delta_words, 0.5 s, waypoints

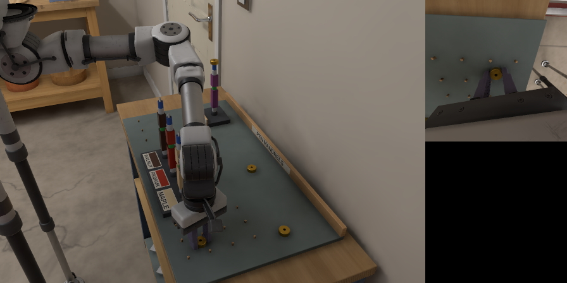R -28 657 537, 0 100 0, -81 0 -59, 25. Base. Camera 685, 0 58 81, 100 0 0

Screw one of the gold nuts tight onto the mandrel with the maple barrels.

R left 1 up 29 away 4 ccw 1 close 25
